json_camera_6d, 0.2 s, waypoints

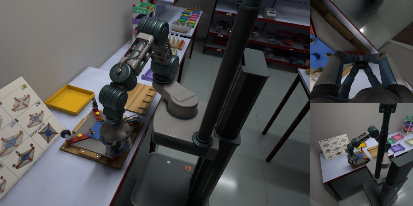R -157 185 816, -9 78 62, -29 58 -76, 20, tips 0 -20 155, 21 0 156, 0 19 157, -20 0 156. Base. Camera 754, 9 -77 -63
{"arm": {"position": [-0.157, 0.185, 0.816], "rotation": [0.953, 0.252, -0.171, -0.289, 0.579, -0.762], "gripper": 0.020, "thumb": [0.000, -0.020, 0.155], "index": [0.021, 0.000, 0.156], "middle": [0.000, 0.019, 0.157], "ring": [-0.020, 0.000, 0.156]}, "base": [0.000, 0.000, 0.000]}

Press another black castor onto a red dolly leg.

{"arm": {"position": [-0.155, 0.185, 0.817], "rotation": [0.953, 0.251, -0.172, -0.291, 0.588, -0.755], "gripper": 0.023, "thumb": [0.000, -0.023, 0.155], "index": [0.023, 0.000, 0.156], "middle": [0.000, 0.022, 0.157], "ring": [-0.022, 0.000, 0.156]}, "base": [0.000, 0.000, 0.000]}
